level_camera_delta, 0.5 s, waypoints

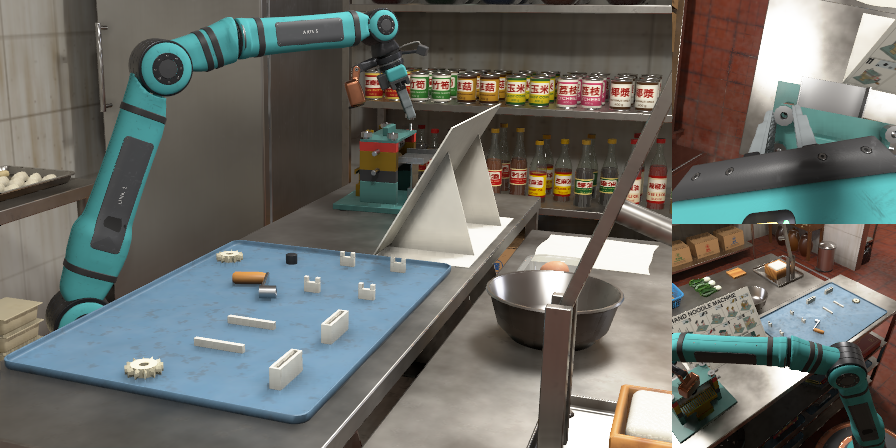R 184 277 2236, 37 93 2, 6 0 -100, 24. Base. Camera 495, 0 25 97, 100 0 0

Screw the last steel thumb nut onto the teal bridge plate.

R500511499500500500476 B500500500
